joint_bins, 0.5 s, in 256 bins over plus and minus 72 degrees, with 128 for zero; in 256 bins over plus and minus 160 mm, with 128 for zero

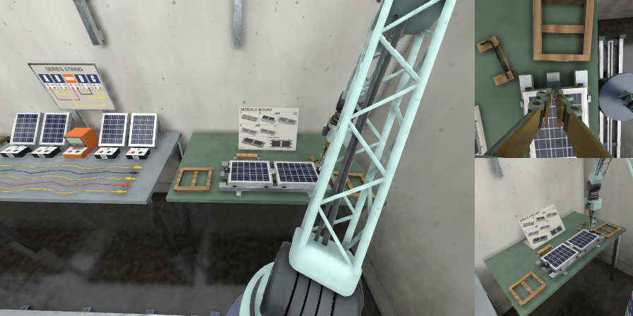R joints 68 38 110 1 33 -106, 302 -672 967, 1 1 -100, -59 80 0, 10. Torso joints 166. Base. Camera 46 156 1605, 59 -49 -64, -64 -77 0

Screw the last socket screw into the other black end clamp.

128 128 128 129 128 127 7 128 128 128 128
